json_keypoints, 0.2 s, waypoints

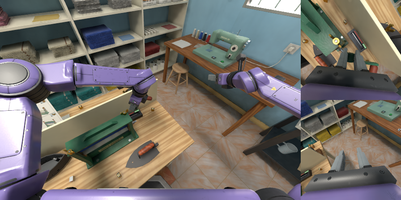R 604 -349 324, 82 9 -57, 11 -99 0, 38. L 480 92 228, 7 33 -94, 97 -25 -2, 23. Base. Head 0 50. Camera 127 -1 704, 64 0 -77, 0 -100 0
{"right": {"points": [505.8, -360.4, 392.9, 600.4, -320.6, 324.3, 607.0, -378.2, 324.4]}, "left": {"points": [472.6, 51.9, 340.7, 501.5, 86.5, 227.3, 459.5, 97.4, 228.3]}, "base": [0.0, 0.0, 0.000], "head": [-0.001, 0.878]}

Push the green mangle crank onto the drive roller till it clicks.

{"right": {"points": [505.7, -360.5, 393.1, 600.1, -320.4, 324.5, 606.8, -378.0, 324.4]}, "left": {"points": [477.2, 41.9, 320.1, 486.9, 83.1, 207.3, 466.8, 84.2, 207.8]}, "base": [0.1, 0.0, 0.000], "head": [0.003, 0.879]}
